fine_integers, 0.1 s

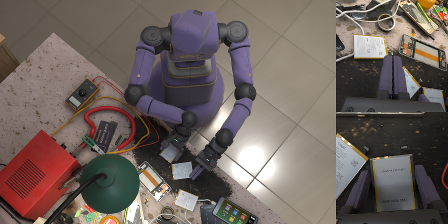R 515 -130 15, 47 -43 -77, -68 -73 0, 61. L 626 -54 91, 63 -67 -39, -65 -73 20, 1. Camera 922 -162 1736, -32 2 -95, 8 100 0
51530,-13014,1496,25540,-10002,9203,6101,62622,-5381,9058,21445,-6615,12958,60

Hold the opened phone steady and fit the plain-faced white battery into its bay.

51399,-13001,1508,25531,-10015,9222,5474,62617,-5374,9029,21441,-6606,12960,530
